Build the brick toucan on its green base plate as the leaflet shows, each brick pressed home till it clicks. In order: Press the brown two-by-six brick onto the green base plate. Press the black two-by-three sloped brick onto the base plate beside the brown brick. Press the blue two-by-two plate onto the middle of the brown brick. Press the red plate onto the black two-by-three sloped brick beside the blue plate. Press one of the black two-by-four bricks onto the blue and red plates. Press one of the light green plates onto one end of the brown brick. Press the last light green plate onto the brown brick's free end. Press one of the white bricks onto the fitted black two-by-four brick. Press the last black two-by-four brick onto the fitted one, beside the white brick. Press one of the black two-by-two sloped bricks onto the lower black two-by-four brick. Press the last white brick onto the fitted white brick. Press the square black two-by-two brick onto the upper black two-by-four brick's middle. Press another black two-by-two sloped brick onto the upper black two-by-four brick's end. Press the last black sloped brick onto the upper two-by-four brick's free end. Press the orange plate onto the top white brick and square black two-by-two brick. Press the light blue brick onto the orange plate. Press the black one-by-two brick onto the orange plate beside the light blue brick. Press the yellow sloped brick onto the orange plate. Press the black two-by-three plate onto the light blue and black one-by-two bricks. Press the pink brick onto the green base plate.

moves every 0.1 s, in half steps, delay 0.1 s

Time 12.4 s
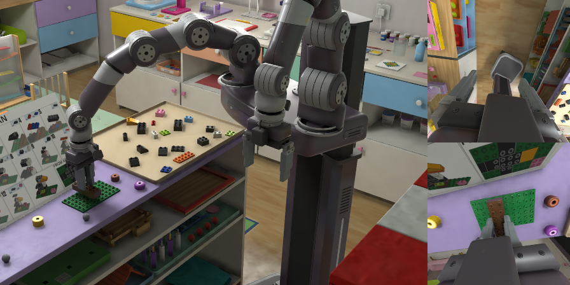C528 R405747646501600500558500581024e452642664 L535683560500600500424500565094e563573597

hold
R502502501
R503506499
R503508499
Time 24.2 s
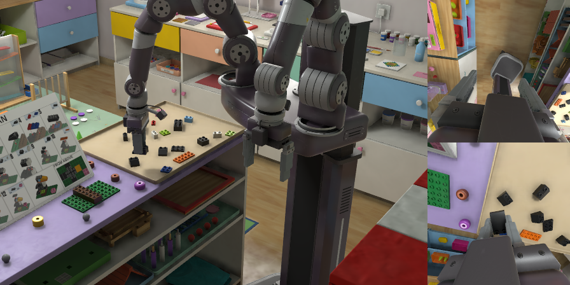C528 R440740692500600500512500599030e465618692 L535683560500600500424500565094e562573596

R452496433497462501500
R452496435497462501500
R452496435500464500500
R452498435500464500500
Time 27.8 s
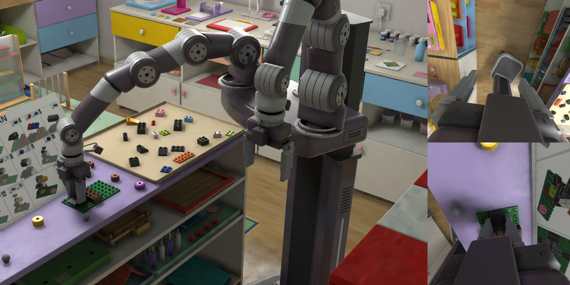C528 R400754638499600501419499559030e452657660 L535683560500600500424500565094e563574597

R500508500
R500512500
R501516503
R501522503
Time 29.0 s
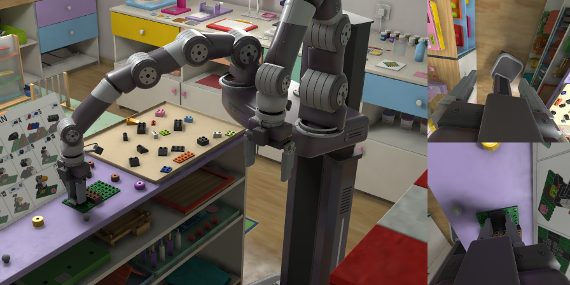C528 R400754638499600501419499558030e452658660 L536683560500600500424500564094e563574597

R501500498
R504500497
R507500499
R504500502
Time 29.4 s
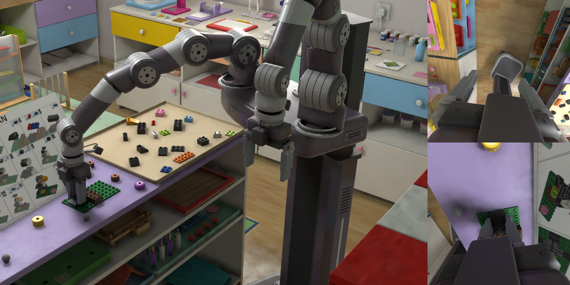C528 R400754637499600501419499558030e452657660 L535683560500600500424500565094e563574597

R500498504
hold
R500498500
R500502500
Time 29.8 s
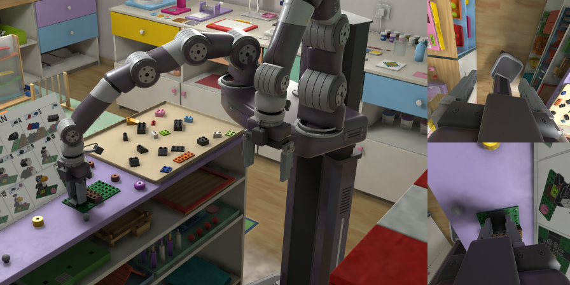C528 R400754638499600501419499558030e452657660 L535683560500600500424500565094e563574597

R502506501
R504510502
R504514502
R504518502
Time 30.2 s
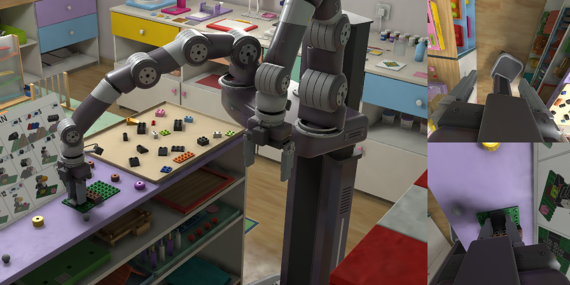C528 R400754637499600501419498558030e452657660 L536683560500600500424500564094e563574597

R504522502
hold
hold
hold
R504506502
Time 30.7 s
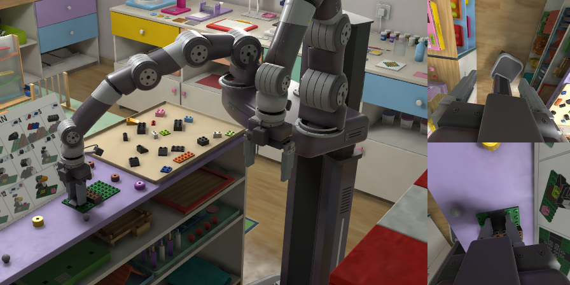C528 R400755637499600501419498558030e452659660 L536683560500600500424500565094e563574597

R504498502501500498510
R504496502500500500508
hold
hold
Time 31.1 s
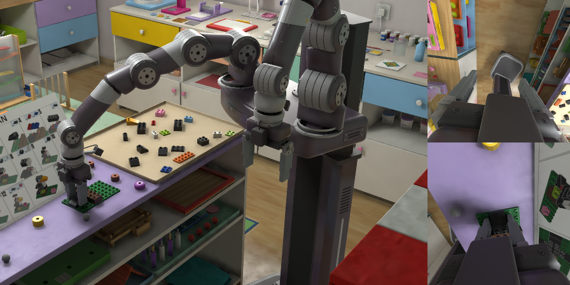C528 R400755637499600501419498558038e452657660 L535683560500600500424500565094e563574597

R502492501
R502474501
R504454505500502500500
R522448519501512498500
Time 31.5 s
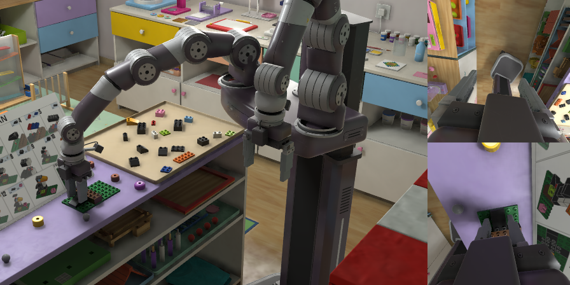C528 R400751637499600501419498559038e452655660 L535683560500600500424500564094e563574597

R543454535499522497500
R558470548498530499500
R566486554498534499500
R569494556501536498500
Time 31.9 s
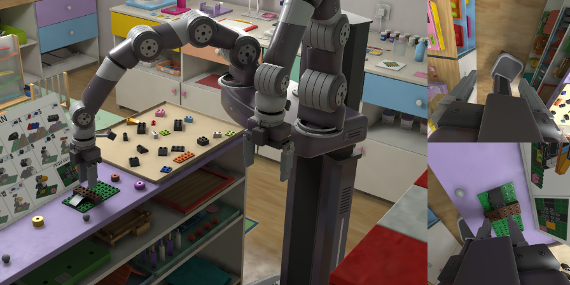C528 R409743646499600500431499572038e454638663 L535683560500600500424500564094e563574597

R569496556501538498492
R569496556499538497500
R568496558501538498500
R568496558501538498500
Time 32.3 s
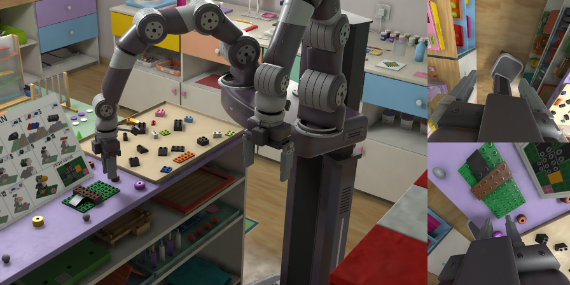C528 R424742658500600500454500589030e458627669 L535683560500600500424500564094e563574597

R569498556501538498500
R568498555500538500500
R568496555500536500500
R567496557501536498500
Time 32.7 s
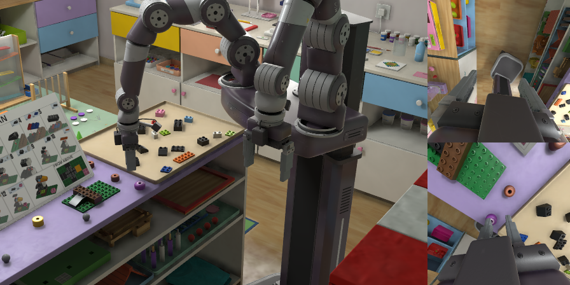C528 R439742670499600499482500598030e462620675 L535683560500600500424500565094e563574597

R568496558501536498500
R569496556501536498500
R567498553501536498500
R563508551500536500500e517504539 Le501500498
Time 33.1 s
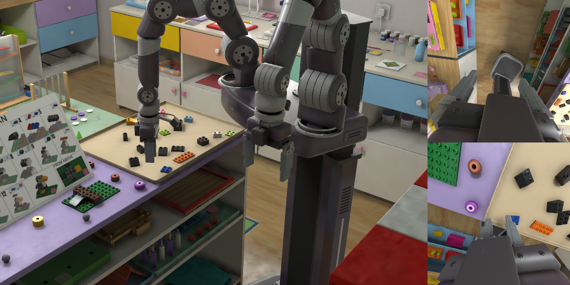C528 R454742683500600500509500600030e465616683 L535683560500600500424500564094e563574597

R556522547500532500500e508518539
R538530530500520500500e486528526
R518532512
R504520505
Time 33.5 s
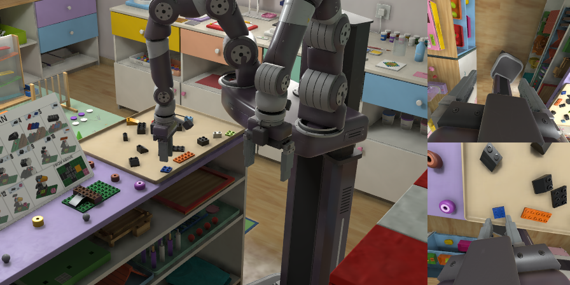C528 R464747691500600500528500596030e466619691 L535683560500600500424500565094e563574597

R502506501
hold
R503498499500502500500
hold
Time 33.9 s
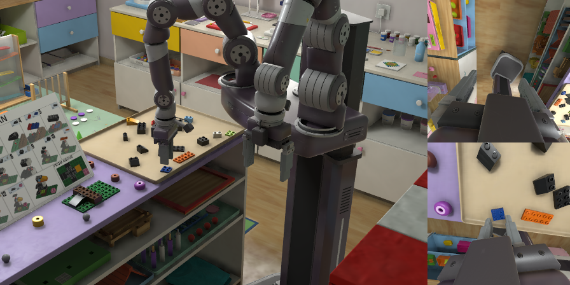C528 R464749691500600500528500596030e465622691 L535683560500600500424500564094e562574597

R500500500500500500500
hold
R500508500
R497516501
R497522501
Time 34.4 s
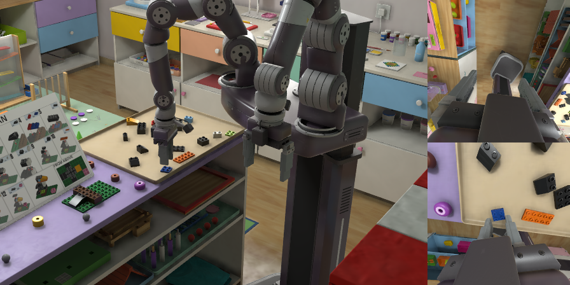C528 R464750691500600500529500596030e465623691 L535683560500600500424500565094e562574597

R500524500
R500522500
R502516501
R502508501
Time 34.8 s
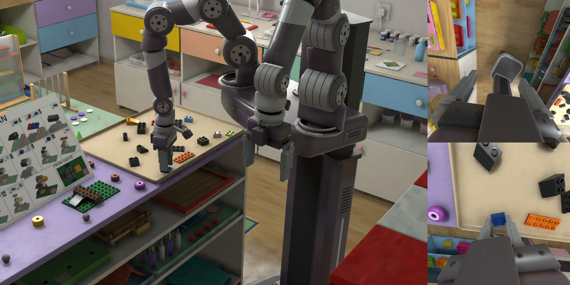C528 R463755691500600500529500596030e463628691 L535683560500600500424500565094e562574597

hold
hold
R502498501500500500483
hold
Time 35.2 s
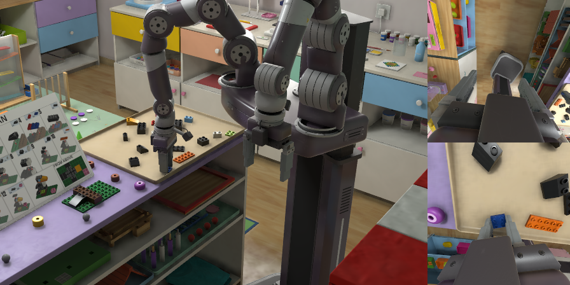C528 R463756691500600500529500596030e462630691 L535683560500600500424500564094e562574597

hold
hold
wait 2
R501476498
R497452496
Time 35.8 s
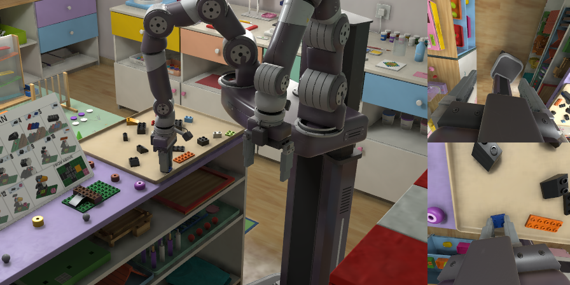C528 R463756691500600500529500596024e462630691 L535683560500600500424500564094e562574597

R483440486500504500500
R462440470500508500500e497444473 Le500502500
R442460452500510500500
R425484441500512500500
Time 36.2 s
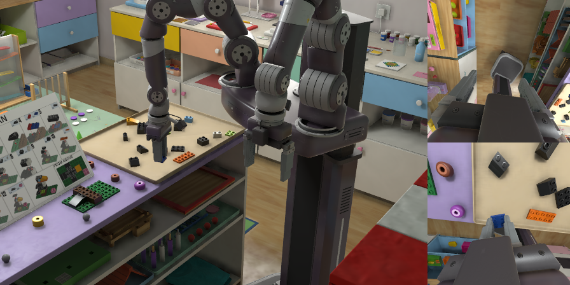C528 R457743686500600500533500595024e464618688 L536683560500600500424500564094e562574597

R417492436500514500500
R416492433500514500500
R418494434500514500500
R419494435499514502500
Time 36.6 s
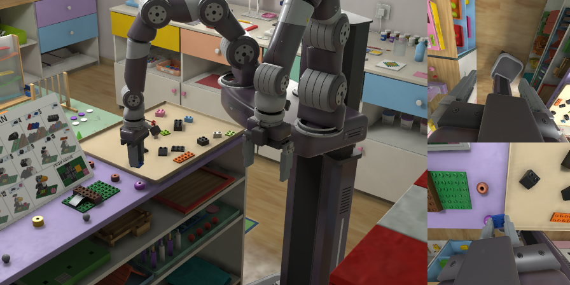C528 R439742672501600501542499591024e461618678 L535683560500600500424500565094e563574597

R419494435499514502500
R418494434499514502500
R418494434499514502500
R421496436499512502500
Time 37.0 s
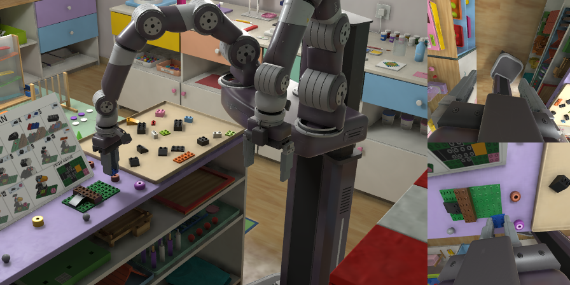C528 R421740657501600501552499585024e457624670 L535683560500600500424500565094e563574597

R431508444499512502500
R444522456498510504500
R466530475
R488530489
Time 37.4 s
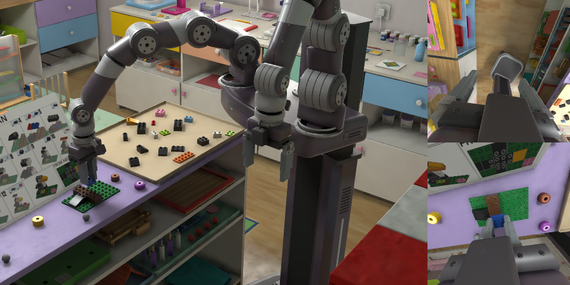C528 R407743646500600500559500581024e453636664 L535683560500600500424500565094e563574597

R499518497
hold
hold
hold
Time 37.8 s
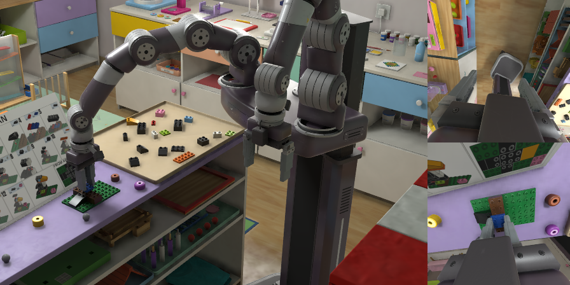C528 R406747645499600500559500581024e452641664 L535683560500600500424500564094e563574597

R499502502
R501506503499500497500
R501506503
R501506503
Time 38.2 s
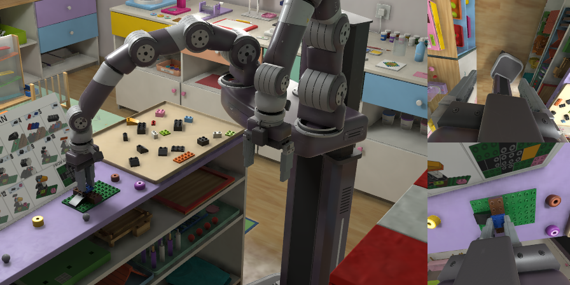C528 R406748645501600500559500581024e452642664 L535683560500600500424500564094e563574597

R499506502
R499506502
R503502504
R504500505
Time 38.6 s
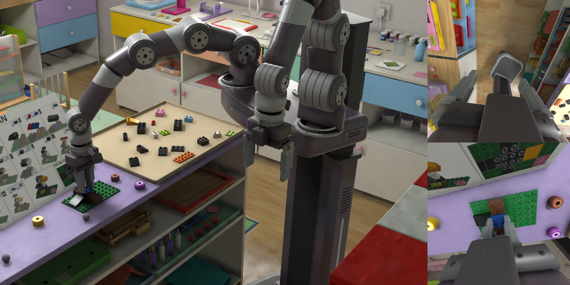C528 R405749646501600499559500581024e451644664 L535683560500600500424500565094e563574597

R504500500
R504498497
R501498498
R499498502
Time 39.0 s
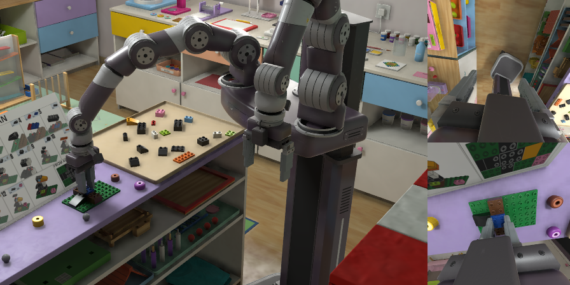C528 R405749646501600500559500581024e451644664 L535683560500600500424500565094e563574597

R501502503
R502508501
R502512501
R502516501
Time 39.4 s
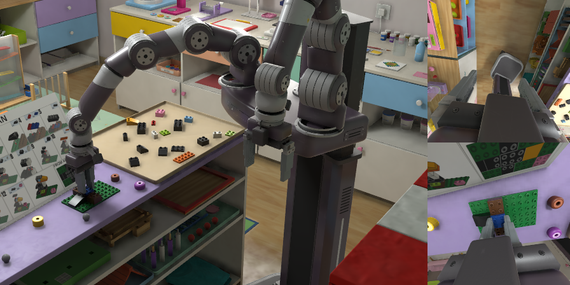C528 R405750646501600500559500581024e451644664 L536683560500600500424500565094e563574597

hold
hold
R502504501
R502498501500500500510
R502496501500500500508
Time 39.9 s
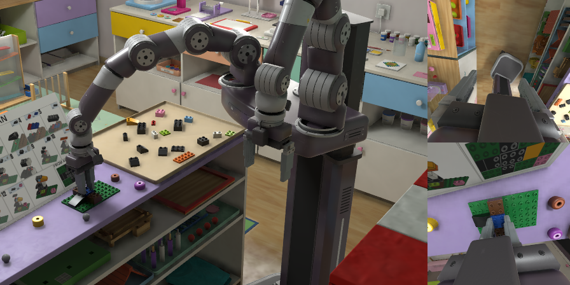C528 R405750646501600500559500581024e451645664 L535683560500600500424500565094e563574597

hold
R504496502
R504492502
R502474501
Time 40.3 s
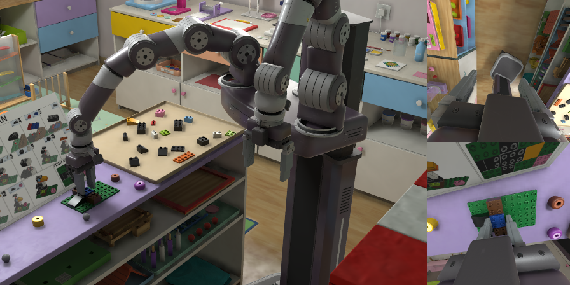C528 R405750646501600500559500581032e451644664 L535683560500600500424500565094e563574597

R502456505
R509450530500496500500
R517456557500492500500
R522472581500488500500
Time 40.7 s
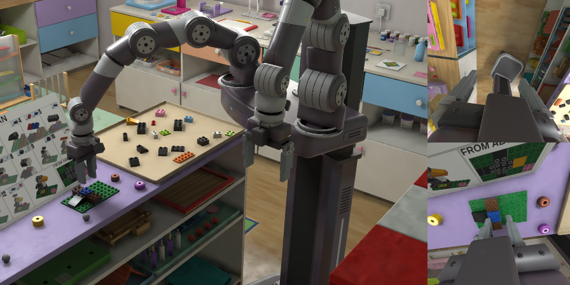C528 R406741650500600500557500582032e452636666 L535683560500600500424500565094e563574597

R527490597500486500506
R527500600500486500500
R527502600503486499500
R527500600503486499500
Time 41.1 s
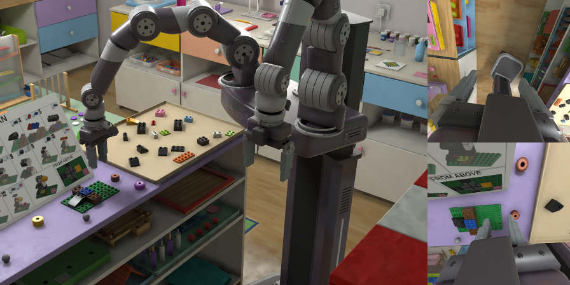C528 R412739671500600499548501588038e453627677 L535683560500600500424500564094e563574597

R528500602500486500492
R528500602500486500500
R527500600501486498500
R527500600501486498500
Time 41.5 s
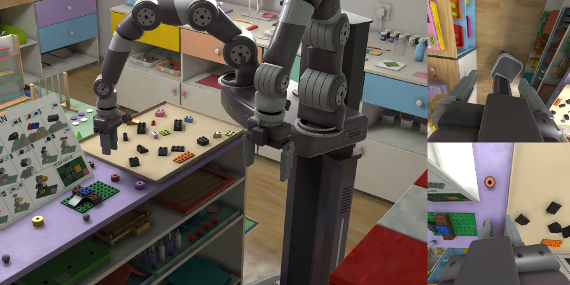C528 R418740693500600499539501592030e454624691 L535683560500600500424500565094e563574597

R527502600502486501500
R527502600502484501500
R528500602502484501500
R528500602500486500500
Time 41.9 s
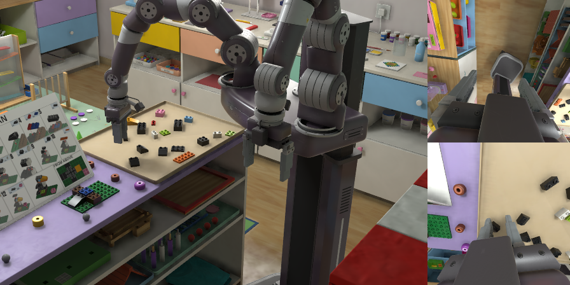C528 R424740715500600499528501596030e456622706 L535683560500600500424500564094e563574597

R529500600501486498500
R527502600503486499500
R527502600502486501500
R526500601502486501500
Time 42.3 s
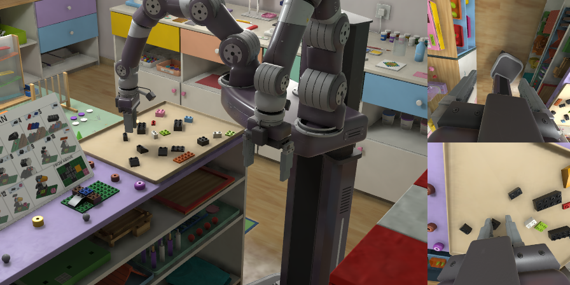C528 R429741737500600499517501598030e460623720 L535683561500600500424500564094e563574597

R526500601502486501500
R526500601503486499500
R526500601503486499500
R526500601500486500500
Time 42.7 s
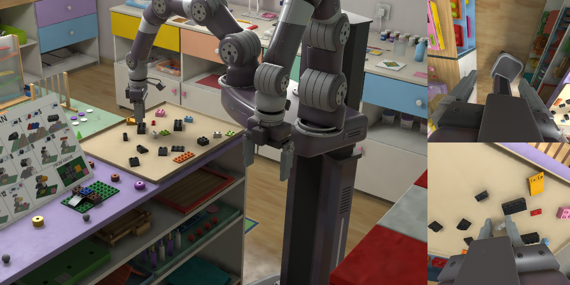C528 R435741759500600500507500600030e466626734 L535683561500600500424500565094e563574597

R526502601502486501500
R524514589502486501500
R521526571502488501500
R513534543
